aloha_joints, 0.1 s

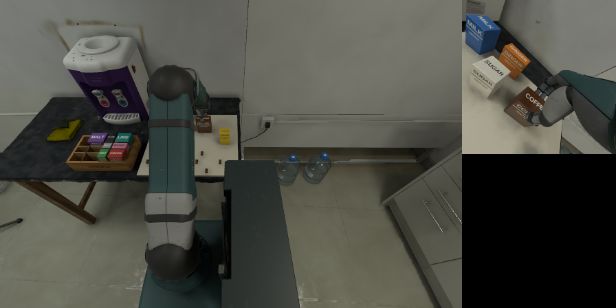R joints 90 44 91 8 0, 80 -656 857, 0 -1 -100, 0 -100 1, 39, tips 16 20 124, 23 75 125, 7 75 125. Torso joints 588. Base. Head -90 52. Camera -60 98 1533, 0 -61 -79, -100 0 0
[1.564, 0.774, 1.581, 0.135, 0.006, 0.41, 0.016, 0.020, 0.124, 0.023, 0.075, 0.125, 0.007, 0.075, 0.125, 0.588, 0.000, 0.000, 0.000, -1.570, 0.909]

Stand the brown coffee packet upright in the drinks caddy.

[1.564, 0.773, 1.582, 0.134, 0.006, 0.26, 0.016, 0.030, 0.122, 0.023, 0.069, 0.125, 0.006, 0.068, 0.124, 0.588, 0.000, 0.000, 0.000, -1.567, 0.909]
